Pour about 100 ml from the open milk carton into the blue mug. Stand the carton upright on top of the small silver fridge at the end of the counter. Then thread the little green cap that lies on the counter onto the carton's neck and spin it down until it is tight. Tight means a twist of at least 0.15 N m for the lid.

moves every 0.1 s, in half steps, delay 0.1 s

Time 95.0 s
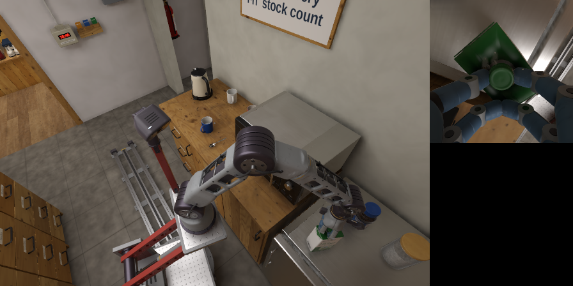C549 R593735327501600499446500416020t518483645i518518645m482505642r482495641e516619340

R500516503501516504500
R501518502501516502500
R500500500500496500500
R499500498
hold
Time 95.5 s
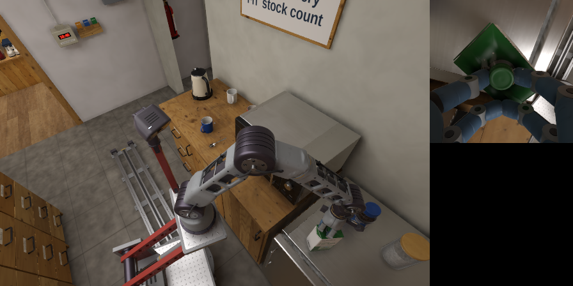C549 R594734327502600499442500419020t518483645i518518646m482505642r482495641e516619340

hold
hold
R502498499t500520492i500471487m500482490r500518491
R502494499t500505498i500492498m500495498r500505498
R502492499t500499500i500500501m500501500r500500499
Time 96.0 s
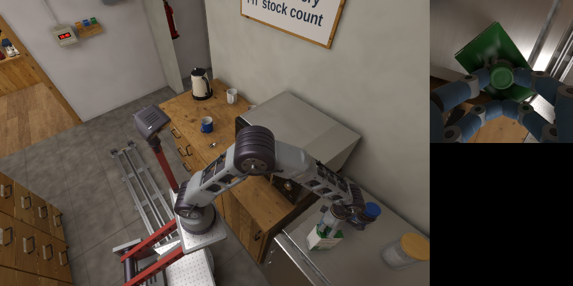C549 R594734327501600499442500419020t518483646i518519646m482505642r482495642e516619340

R500490500i500501500r500500499
R500492500t500500499r500500499
R500494500i500500499m500500499r500499500
R500496500t500498499i500502499m500503500r500497500
R500492500t500492500i500507499m500512502r500488502
